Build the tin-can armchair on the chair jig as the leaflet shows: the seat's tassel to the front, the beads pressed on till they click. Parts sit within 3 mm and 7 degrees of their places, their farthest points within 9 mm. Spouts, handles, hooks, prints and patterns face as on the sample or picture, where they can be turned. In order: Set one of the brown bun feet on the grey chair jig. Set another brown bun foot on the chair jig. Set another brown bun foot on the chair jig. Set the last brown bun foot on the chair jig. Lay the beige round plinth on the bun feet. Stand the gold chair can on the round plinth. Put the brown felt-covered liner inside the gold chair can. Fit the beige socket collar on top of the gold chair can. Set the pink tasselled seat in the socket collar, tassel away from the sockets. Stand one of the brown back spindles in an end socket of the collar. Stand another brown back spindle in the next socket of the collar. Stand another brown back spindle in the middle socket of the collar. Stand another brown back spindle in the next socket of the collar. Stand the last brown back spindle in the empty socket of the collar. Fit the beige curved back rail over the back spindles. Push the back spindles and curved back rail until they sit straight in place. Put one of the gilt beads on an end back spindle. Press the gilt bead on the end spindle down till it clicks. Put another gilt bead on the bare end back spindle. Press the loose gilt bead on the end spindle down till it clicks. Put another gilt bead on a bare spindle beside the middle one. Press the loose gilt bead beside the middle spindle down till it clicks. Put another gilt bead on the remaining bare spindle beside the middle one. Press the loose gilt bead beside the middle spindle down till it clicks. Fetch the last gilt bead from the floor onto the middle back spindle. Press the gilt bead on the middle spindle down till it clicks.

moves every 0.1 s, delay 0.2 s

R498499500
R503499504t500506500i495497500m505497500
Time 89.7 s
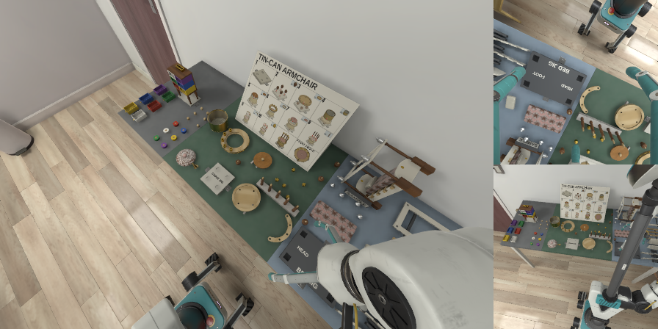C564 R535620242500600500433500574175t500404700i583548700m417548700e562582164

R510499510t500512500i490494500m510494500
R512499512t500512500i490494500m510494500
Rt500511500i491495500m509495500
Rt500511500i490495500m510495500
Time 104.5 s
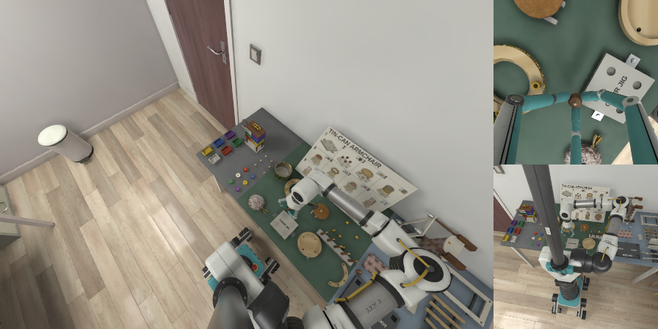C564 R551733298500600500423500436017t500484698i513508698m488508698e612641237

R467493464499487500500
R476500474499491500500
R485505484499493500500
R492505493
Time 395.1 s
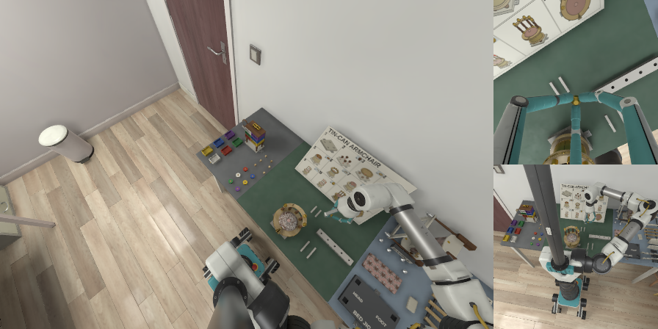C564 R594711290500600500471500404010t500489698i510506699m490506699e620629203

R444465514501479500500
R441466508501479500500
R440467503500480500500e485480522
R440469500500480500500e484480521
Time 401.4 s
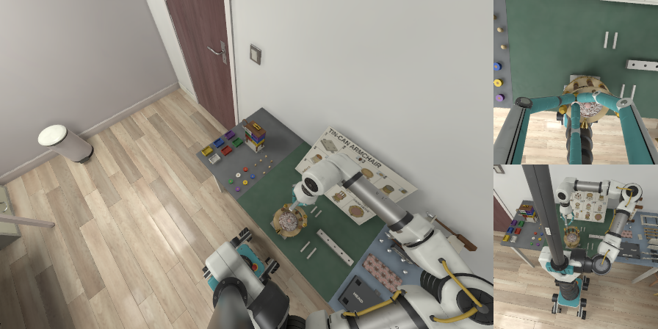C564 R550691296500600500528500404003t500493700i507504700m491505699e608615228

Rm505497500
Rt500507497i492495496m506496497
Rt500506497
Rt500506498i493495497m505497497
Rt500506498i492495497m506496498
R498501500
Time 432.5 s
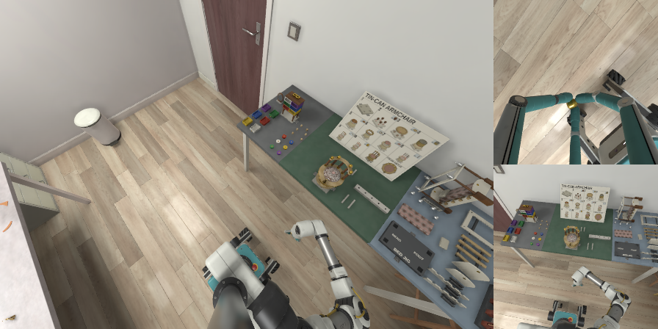C564 R573819278500600500442500419010t500488699i506502697m487507699e598722196

R488436510499481500500
R488436510499480500500
R489436509499480501500
R490436509499481501500
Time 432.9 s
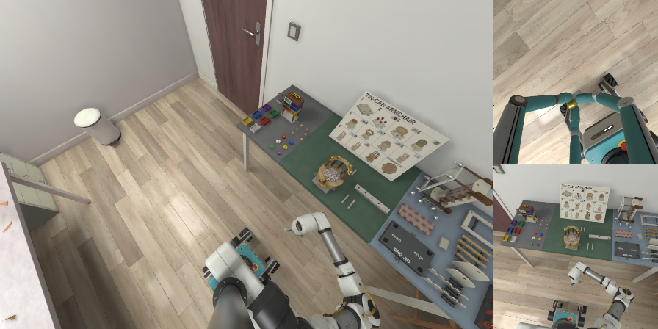C564 R569797281500600501462501407010t500488699i506502697m487507699e604714200

R492435508500481500500
R493435507500481500500
R494434506500481500500
R496435506499481500500
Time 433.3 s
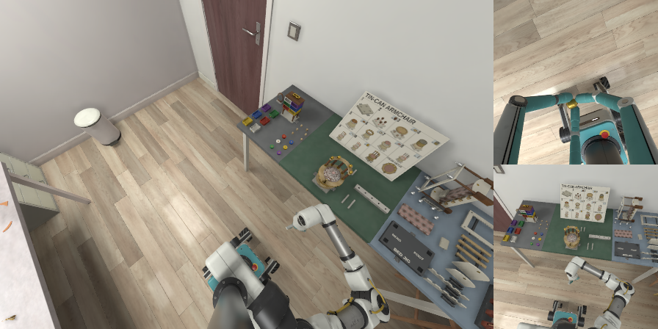C564 R566774284500600501485501401010t500488699i506502697m487507699e609706206

R498434505499481500500t500506499m508492497e515459519
R499435504499481500500e517449517
R501434503500481500500t500507498e518440514
R502434502500481500500e516436510
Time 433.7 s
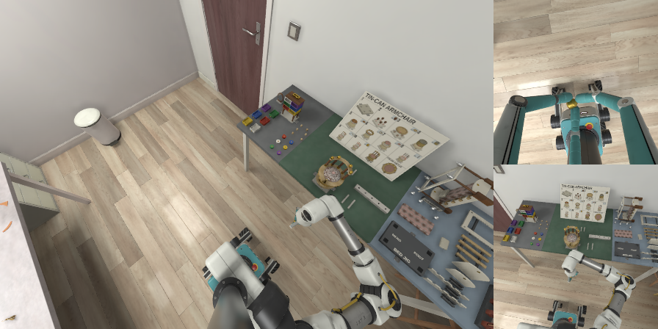C564 R566752286500600500509500400010t500487699i506502697m487507699e614695213

R504435501499481500500e513439506
R505435501499481500500e509440503
R506435500499481500500e506444499
R507434500500481500500e505444494
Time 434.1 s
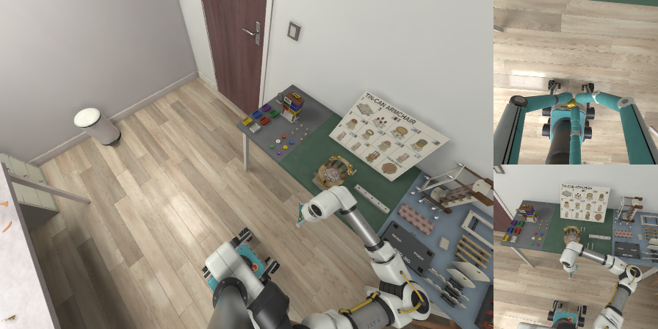C564 R567729287500600500532500405010t500487699i506502697m487507699e619673217

R507435499500481500500e501444494
R507435500500481500500e499444492
R507435500500481500500e497448491
R506440500500482500500i499499499m507492497e495453491
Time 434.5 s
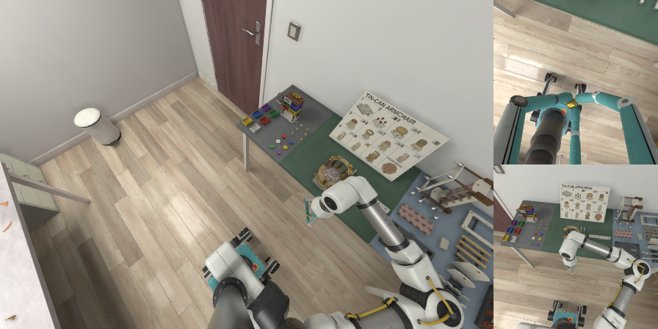C564 R570703287500600500555500417010t500487699i506502697m487507699e621648217

R506447500500484500500e494460492
R504459500500488500500e495469492
R502472500500492500500e497479494
R501485500e498490495
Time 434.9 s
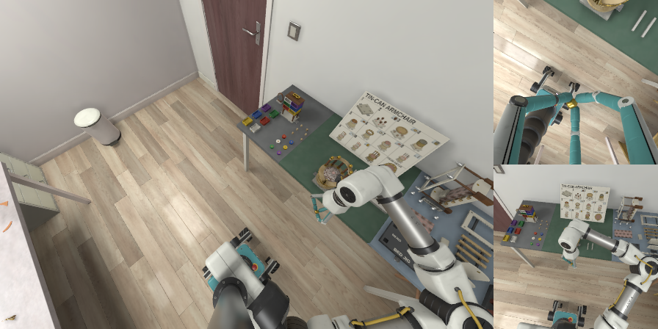C564 R573686287500600501570500428010t500487699i507502697m487507699e619635215

R499493500e500497497
Re501501498
hold
hold
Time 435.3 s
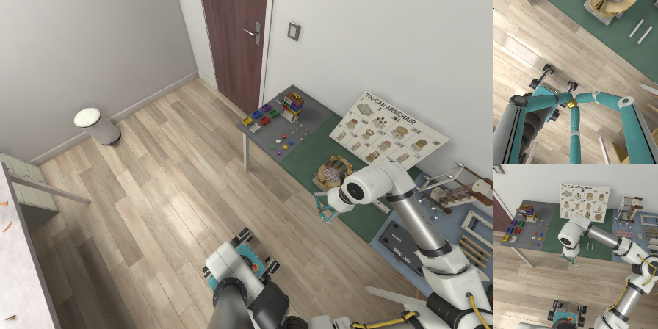C564 R573681287500600501573501432010t500487699i507502697m487507699e618629213

hold
hold
hold
R498500500
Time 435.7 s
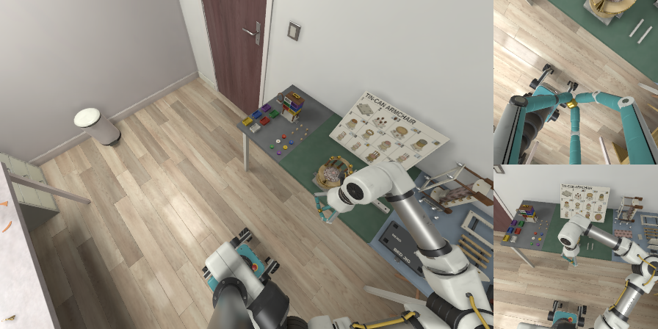C564 R573681287500600500573500432010t500487699i507502697m487507699e618629213

hold
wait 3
B505500500
B515500500
B526500500
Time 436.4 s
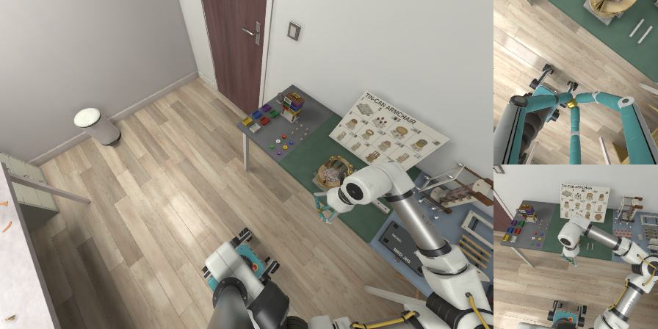C564 R573681287500600500573500432010t500487699i507502697m487507699e618630213

B535500500
B544499499
Rt500508497i498500500 B552499499
B558500499
